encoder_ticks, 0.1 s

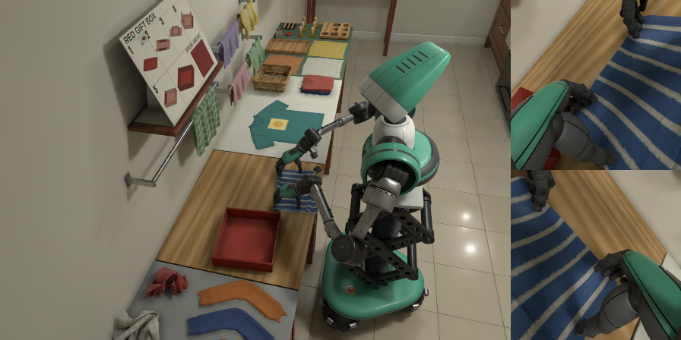R joints 32 44 -50 121 26 -68 36, 444 -92 16, 1 -1 -100, 92 40 1, 82, tips 15 -1 125, 21 96 125, 4 96 126, -12 96 122, -27 94 107. L joints 29 48 -53 128 19 -72 49, 412 98 16, 2 0 -100, -96 28 -2, 82, tips 14 1 125, 21 -95 126, 5 -97 126, -13 -97 121, -28 -97 106. Torso joints 256. Base. Camera 193 1238 1303, 22 -70 -68, -97 -25 -6
2411,2554,1476,3424,2346,1276,2459,82,15,-1,125,21,96,125,4,96,126,-12,96,122,-27,94,107,2379,2592,1449,3505,2261,1230,2600,82,14,1,125,21,-95,126,5,-97,126,-13,-97,121,-28,-97,106,256,0,0,2048

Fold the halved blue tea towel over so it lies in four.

2388,2567,1476,3454,2321,1268,2486,82,16,-2,125,21,96,125,4,95,125,-12,96,121,-28,97,106,2365,2604,1445,3521,2253,1236,2603,77,15,-5,125,21,-91,126,5,-96,125,-13,-92,121,-28,-93,108,255,0,0,2048
